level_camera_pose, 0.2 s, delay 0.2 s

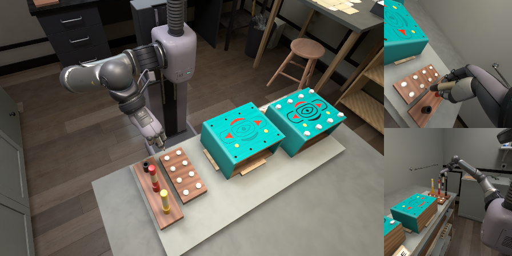R -76 493 326, 6 100 8, 64 2 -77, 12, tips 12 27 104, 20 52 105, 5 51 105, -8 35 48. Base. Camera 708, 4 80 60, 100 -4 0
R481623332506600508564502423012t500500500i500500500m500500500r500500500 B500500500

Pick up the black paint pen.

R499618337532590528563501423000t502515495i498492498m500493497r500501500
